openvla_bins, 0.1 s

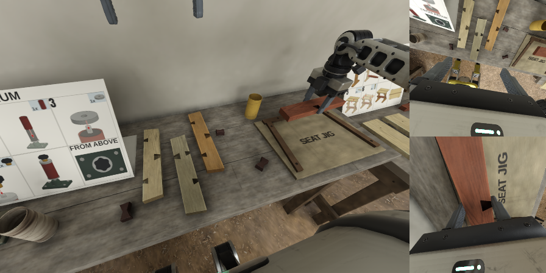R 409 -117 582, -1 68 73, 36 69 -63, 57. L -68 -179 217, 0 67 74, 95 -23 21, 110. Base. Head -18 48. Camera 1244, 0 -67 -74

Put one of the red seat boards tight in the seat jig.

130 134 135 128 129 130 108 128 128 128 128 128 128 255 128 128 128 128 128
